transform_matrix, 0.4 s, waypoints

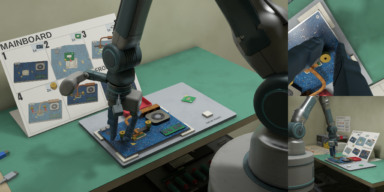R 389 301 55, 8 13 -99, 51 85 16, 23. Camera -555 439 710, 85 -20 -49, -26 -96 -5
matrix: -0.859 0.506 0.082 0.389 0.512 0.848 0.134 0.301 -0.002 0.157 -0.988 0.055; gripper: 0.023

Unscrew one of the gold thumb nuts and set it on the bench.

matrix: -0.859 0.506 0.081 0.414 0.512 0.848 0.136 0.286 0.000 0.158 -0.987 0.056; gripper: 0.022
